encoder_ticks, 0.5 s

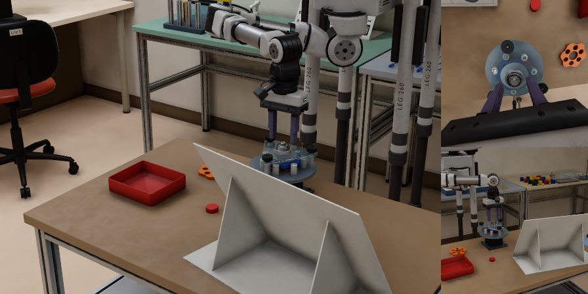R joints 57 103 -83 120 -76 89 -116, 650 37 946, 1 0 -100, 0 -100 0, 48. Torso joints 599. Base. Camera 2000 778 1591, -75 -52 -40, -56 83 -1
2693,3218,1105,3417,1186,3064,732,48,599,0,0,2048

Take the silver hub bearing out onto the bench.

2689,3203,1080,3420,1167,3052,734,48,599,0,0,2048
